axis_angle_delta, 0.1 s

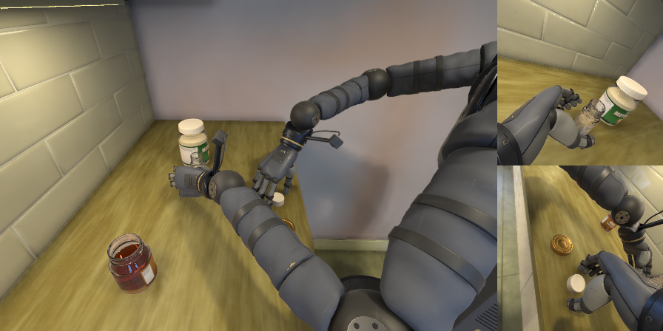R 394 273 19, 0 0 -100, 0 100 0, 61, tips 15 9 125, 21 85 126, 4 85 126, -13 85 122, -28 87 109. L 593 389 56, 60 -61 -52, -71 -70 0, 70, tips 15 -4 125, 21 -90 126, 4 -90 125, -12 -90 121, -26 -88 109. Camera 113 664 450, 58 -58 -57, -70 -71 1

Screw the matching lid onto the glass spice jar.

right position: 0.0 0.0 -0.3; rotation: -0.09 -0.98 0.16 0.2; gripper: 4.4; thumb: 0.0 1.1 0.0; index: 0.0 -1.2 0.0; middle: 0.0 -1.2 0.0; ring: 0.0 -1.2 0.0; little: 0.0 -1.3 0.0
left position: 0.9 -1.0 -0.9; rotation: -0.18 -0.01 0.98 0.1; gripper: 5.5; thumb: 0.0 -1.0 0.0; index: 0.0 1.0 0.0; middle: 0.0 1.2 0.0; ring: 0.0 1.2 0.0; little: -0.1 0.9 0.0
